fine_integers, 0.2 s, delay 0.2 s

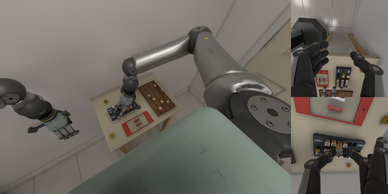R 462 -112 897, 11 17 -98, -30 95 13, 10, tips 0 -15 144, 23 89 140, 0 13 146, -23 79 144. L 472 200 948, 0 0 -100, 100 0 0, 52, tips 0 35 145, 23 -34 147, 0 -34 147, -23 -34 147. Base. Head -31 56. Camera 117 -37 1498, 48 -29 -83, -52 -85 0
46160,-11163,89668,-4363,29660,2263,1042,0,-1518,14427,2303,8887,14015,0,1294,14581,-2303,7901,14448,47165,20008,94838,-22236,-22147,34,5178,0,3539,14501,2303,-3409,14654,0,-3409,14654,-2303,-3409,14654,0,0,0,-5478,9725

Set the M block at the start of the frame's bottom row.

47519,-4136,87844,-100,29713,3062,0,0,-411,13988,2303,8853,14020,0,-499,13792,-2303,7812,14485,47150,20075,94822,-22237,-22146,34,5147,0,3473,14521,2303,-3418,14648,0,-3419,14648,-2303,-3419,14647,-1,10,4,-5470,9725
